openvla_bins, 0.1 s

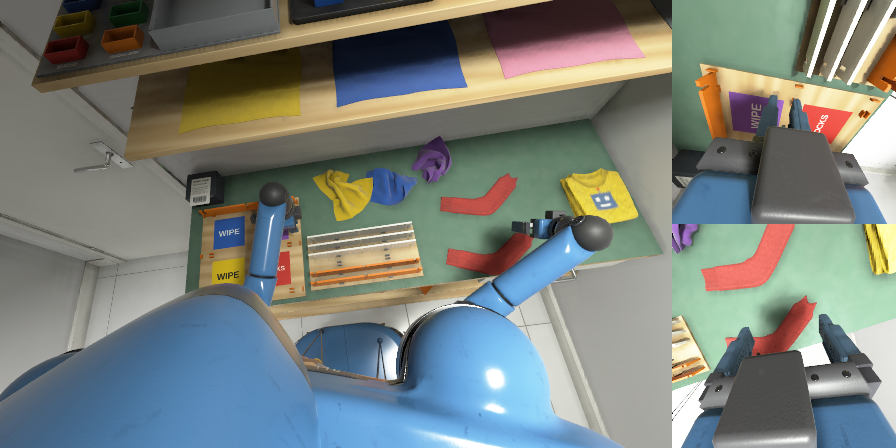R 560 8 866, 13 -5 99, 99 2 -13, 94. L -143 7 1039, 11 37 92, 11 92 -38, 20. Base. Camera 1044, -11 -38 -92

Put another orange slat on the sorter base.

128 128 128 128 128 128 255 142 135 124 128 128 128 54 128 128 128
